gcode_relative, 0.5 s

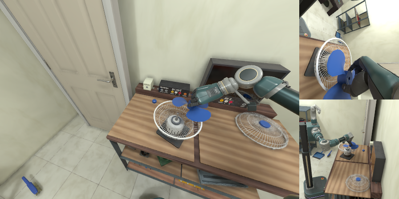R 464 -291 234, 50 12 -86, -24 97 -1, 24, tips 15 19 124, 15 72 125, 6 45 63, -10 42 56, -22 41 51. Base. Camera 135 -17 594, 74 -10 -67, -14 -99 0

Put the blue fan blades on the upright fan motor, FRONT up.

G91 G1 X-14.7 Y70.8 Z-6.8 A0.3 B0.0 C8.4 S9.2
M100 (thumb) -1.2 1.1 -0.5
